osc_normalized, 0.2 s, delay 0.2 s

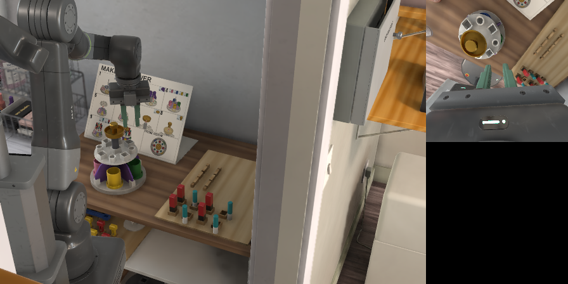R 454 -96 227, 0 1 -100, 28 -96 -1, 23. Base. Camera -1002 -455 1126, 84 7 -55, 9 -100 1

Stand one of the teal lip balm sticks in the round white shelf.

[-0.126, -0.247, -0.107, -0.004, 0.009, 0.199, 0.58, 0.000, 0.000, 0.000]
